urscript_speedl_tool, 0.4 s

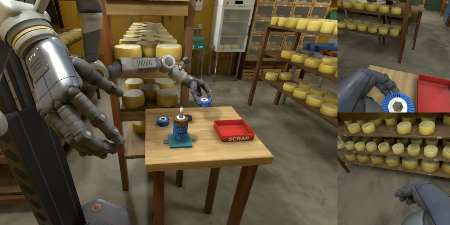R -81 152 270, 63 73 28, 16 23 -96, 96, tips 15 -12 123, 21 106 124, 4 106 125, -13 107 122, -28 104 102. L 168 376 804, 37 77 -53, -81 -1 -58, 49, tips 15 -14 125, 25 -77 125, 7 -78 125, -10 -41 56, -22 -42 51. Base. Camera 485, 1 48 88, 100 -2 0

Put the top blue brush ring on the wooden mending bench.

speedl(in_tool([0.000, -0.001, 0.000, 0.00, 0.00, 0.00]), a=5) # right
rq_move(0) # right
set_thumb([0.000, 0.000, 0.000]) # right
set_index([0.000, 0.000, 0.000]) # right
set_middle([0.000, 0.000, 0.000]) # right
set_ring([0.000, 0.000, 0.000]) # right
set_little([0.000, 0.000, 0.000]) # right
speedl(in_tool([-0.118, -0.122, 0.092, 0.10, -0.01, -0.11]), a=5) # left
rq_move(164) # left
set_thumb([0.003, -0.001, -0.002]) # left
set_index([-0.002, 0.001, -0.002]) # left
set_middle([0.000, 0.000, 0.000]) # left
set_ring([0.000, 0.000, 0.000]) # left
set_little([0.000, 0.000, 0.000]) # left
set_base([0.000, 0.000, 0.000])
